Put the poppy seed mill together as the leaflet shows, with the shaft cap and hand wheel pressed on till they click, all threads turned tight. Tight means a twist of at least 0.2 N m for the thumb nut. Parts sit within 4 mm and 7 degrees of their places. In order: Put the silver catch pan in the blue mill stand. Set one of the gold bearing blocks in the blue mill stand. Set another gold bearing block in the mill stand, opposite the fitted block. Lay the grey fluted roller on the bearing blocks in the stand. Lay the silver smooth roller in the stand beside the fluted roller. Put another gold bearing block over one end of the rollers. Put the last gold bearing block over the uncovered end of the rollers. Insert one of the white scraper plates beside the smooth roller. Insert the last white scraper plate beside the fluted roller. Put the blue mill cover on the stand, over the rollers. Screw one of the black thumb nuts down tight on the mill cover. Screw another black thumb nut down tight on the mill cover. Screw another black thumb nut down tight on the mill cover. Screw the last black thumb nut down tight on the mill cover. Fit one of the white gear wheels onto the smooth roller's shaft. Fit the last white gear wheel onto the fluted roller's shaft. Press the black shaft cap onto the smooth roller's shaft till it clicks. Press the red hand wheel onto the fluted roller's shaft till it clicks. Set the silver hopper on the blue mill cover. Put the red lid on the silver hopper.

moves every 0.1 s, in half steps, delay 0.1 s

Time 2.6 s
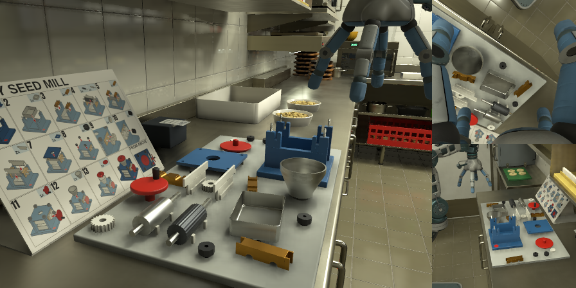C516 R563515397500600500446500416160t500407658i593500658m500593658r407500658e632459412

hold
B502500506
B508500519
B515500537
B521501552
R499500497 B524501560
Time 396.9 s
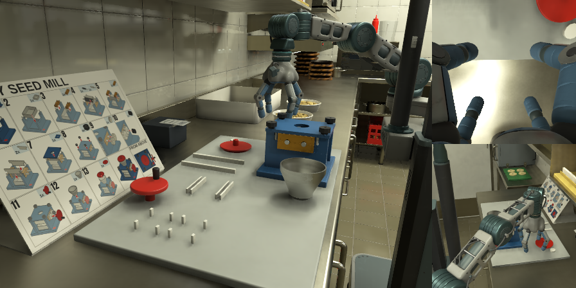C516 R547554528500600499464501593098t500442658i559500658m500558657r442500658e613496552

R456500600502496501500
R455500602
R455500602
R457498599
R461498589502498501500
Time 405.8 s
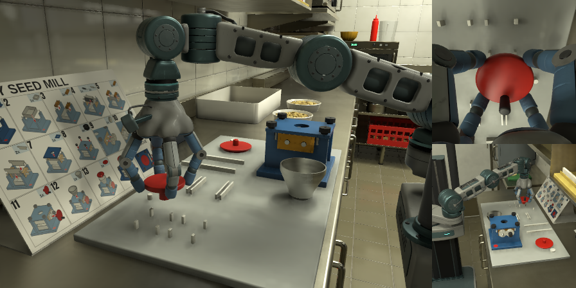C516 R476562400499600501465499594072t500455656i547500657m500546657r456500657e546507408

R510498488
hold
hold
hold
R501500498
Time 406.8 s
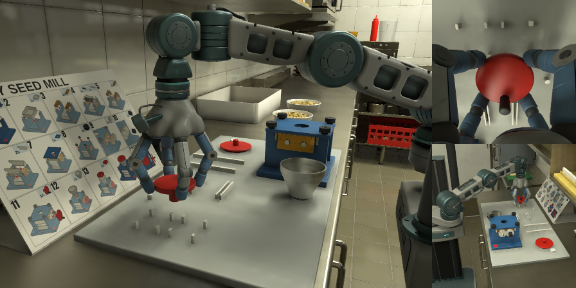C516 R480561400500600500466500594072t500455656i547500657m500546657r456500657e549505411

B534500501
B540500501
B545500502
Ri454501479r545501478 B550500502
Ri454501479r545501479 B555500502
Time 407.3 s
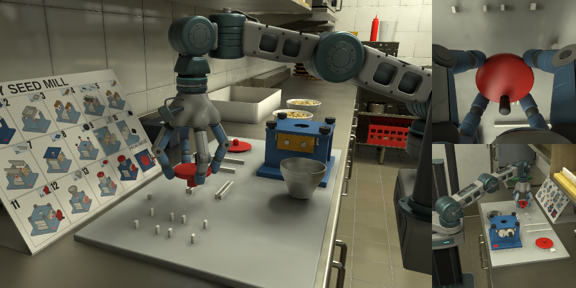C516 R489561421500600500465500594072t500455656i547500657m500546657r456500657e559505435

Ri454501479r545501479 B559500502
Ri454501479r545501479 B562500502
Ri454501479r545501479 B565500503
Ri454501479r545501479 B567500503
Ri454502479r545502479 B569500503
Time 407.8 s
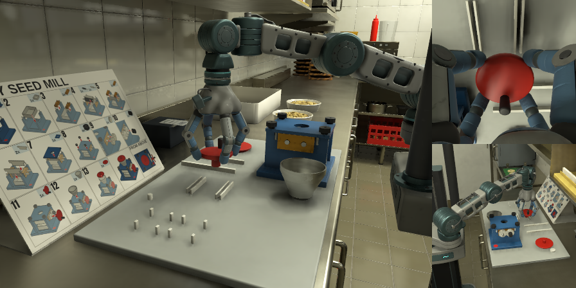C516 R500561448500600500465500594072t500455656i546500657m500546657r456500657e570505459

Ri454502479m500455479r545502479 B571500502
Ri454502479r545502479 B571500502
Ri454502479r545502479 B571500502
Ri454502479r545502479 B571500503
Ri454502479r545502479 B570501503
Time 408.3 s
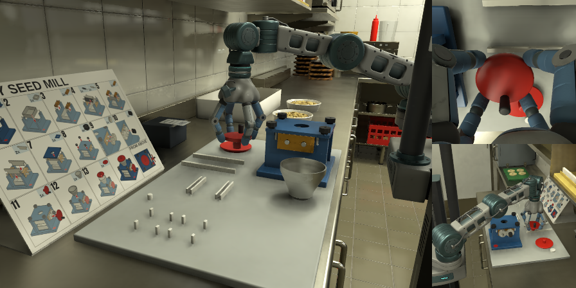C516 R517561486500600500464500593072t500455656i546500657m500546657r456500657e588505502

Ri454502479r545502479 B568501502
Ri454502479r545502479 B566500500
Ri454502479r545502479 B563500500
Ri454502479r545502479 B559500501
Ri454502479r545502479 B555500502
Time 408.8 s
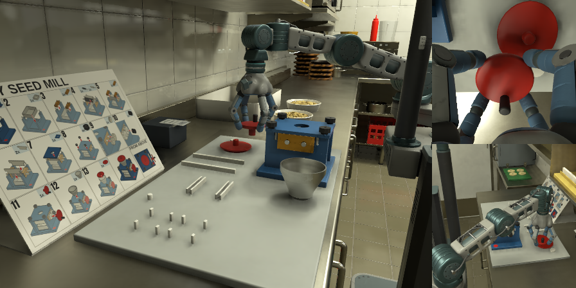C516 R529561516500600500463500593072t500455656i546500657m500546657r456500657e599505529

Ri454502479r545502479 B551500502
Ri454502479r545502479 B547500502
Ri454502479r545502479 B541500501
Ri454502479r545502479 B535500501
Ri454502479r545502479 B530500501
